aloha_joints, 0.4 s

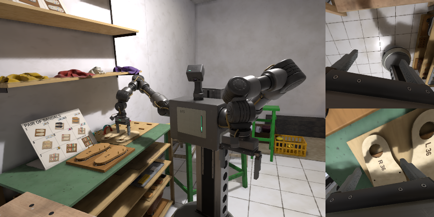R joints 18 120 -25 133 -67 18 -64, 263 -537 67, 0 0 -100, 17 -99 0, 102. L joints -25 137 29 105 -72 39 134, 456 439 191, 0 0 -100, 0 -100 0, 110. Torso joints 613. Base. Camera 1096 707 568, -70 -68 -22, -69 72 -5
[-0.432, 2.395, 0.498, 1.836, -1.252, 0.673, 2.336, 1.00, 0.312, 2.096, -0.433, 2.317, -1.169, 0.308, -1.126, 0.93, 0.613, 0.000, 0.000, 0.000]

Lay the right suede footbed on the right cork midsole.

[-0.432, 2.394, 0.498, 1.836, -1.252, 0.673, 2.336, 1.00, 0.295, 2.033, -0.486, 2.325, -1.154, 0.214, -1.120, 0.93, 0.613, 0.000, 0.000, 0.000]
